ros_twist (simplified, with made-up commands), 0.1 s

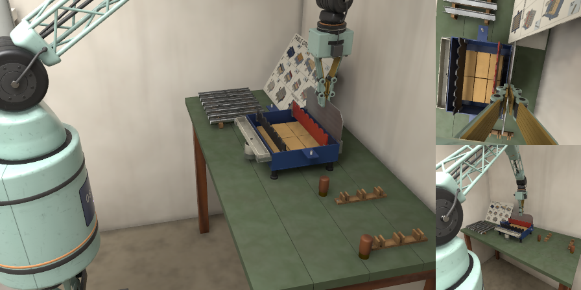R 910 303 196, 0 0 -100, 100 6 0, 2. Base. Camera 337 -987 795, 13 86 -49, 99 -17 -3

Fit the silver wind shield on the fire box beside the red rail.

twist: {linear: {x: -0.001, y: 0.000, z: -0.030}, angular: {x: 0.00, y: 0.00, z: 0.00}}
gripper: {position: 0.000}
cmd_vel: {linear: {x: 0.000, y: 0.000}, angular: {z: 0.00}}
